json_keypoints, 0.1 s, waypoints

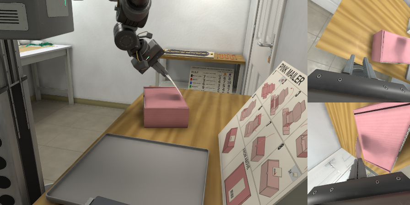R 505 -28 178, 65 39 -65, -70 -1 -71, 0. L 435 244 134, 42 -25 -87, -9 -97 24, 26. Base. Camera 430 -897 383, 4 94 -35, 100 -4 3
{"right": {"points": [426.5, -73.9, 256.3, 511.9, -27.4, 185.2, 497.8, -27.7, 171.0]}, "left": {"points": [384.1, 274.5, 239.0, 432.5, 222.2, 139.7, 436.5, 266.6, 128.9]}, "base": [0.0, 0.0, 0.000]}

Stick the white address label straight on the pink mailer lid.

{"right": {"points": [391.6, -72.7, 206.4, 477.0, -26.2, 135.3, 462.7, -26.4, 120.9]}, "left": {"points": [384.0, 273.1, 239.2, 432.6, 220.6, 140.1, 436.8, 265.7, 129.2]}}
